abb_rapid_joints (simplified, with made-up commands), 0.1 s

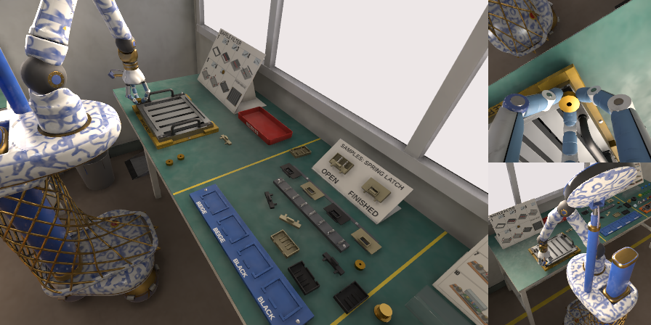R joints -32 30 8 125 -10 24 16, 348 233 49, 1 0 -100, 84 54 1, 20, tips 0 -18 146, 16 9 146, -15 9 146. Torso joints 592. Base. Camera 147 -963 677, 42 63 -66, 85 -52 6
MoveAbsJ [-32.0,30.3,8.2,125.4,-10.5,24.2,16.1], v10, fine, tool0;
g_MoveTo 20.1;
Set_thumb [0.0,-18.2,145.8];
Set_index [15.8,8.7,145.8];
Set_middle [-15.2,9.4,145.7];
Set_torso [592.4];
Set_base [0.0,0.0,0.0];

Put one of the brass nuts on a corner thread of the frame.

MoveAbsJ [-37.3,30.4,2.0,125.4,-2.8,23.7,33.7], v300, fine, tool0;
g_MoveTo 5.2;
Set_thumb [0.0,-6.5,140.6];
Set_index [2.8,-1.3,137.8];
Set_middle [-1.4,-0.8,137.8];
Set_base [-0.2,-0.2,0.0];
